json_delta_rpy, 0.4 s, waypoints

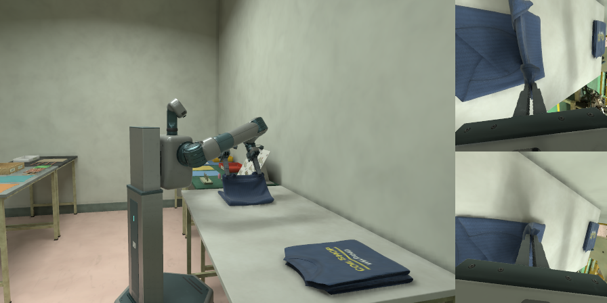R 617 -133 161, -11 -56 -82, -30 -77 57, 8. L 415 -54 162, -20 -52 -83, -30 -77 56, 8. Base. Camera -736 -1637 520, 58 80 -11, 81 -59 1

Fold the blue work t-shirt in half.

{"right": {"position": {"x": 17.5, "y": 46.9, "z": -47.5}, "rotation": {"roll": -4.9, "pitch": 1.2, "yaw": 0.6}, "grip": 0.04}, "left": {"position": {"x": 17.9, "y": 47.0, "z": -47.4}, "rotation": {"roll": -5.0, "pitch": 1.7, "yaw": -0.1}, "grip": 0.05}}
